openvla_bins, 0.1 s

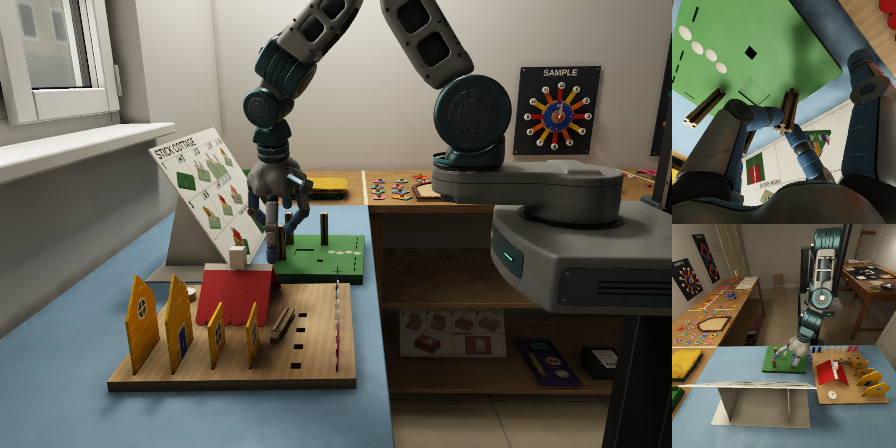R -114 7 982, 1 83 55, -100 -3 6, 10, tips 0 -14 156, 97 0 156, 0 15 157, -97 0 156. Base. Camera 382, -1 -96 -29

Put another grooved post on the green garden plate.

128 128 128 128 128 128 21 128 126 128 128 128 128 128 130 128 128 128 128 128 128 128
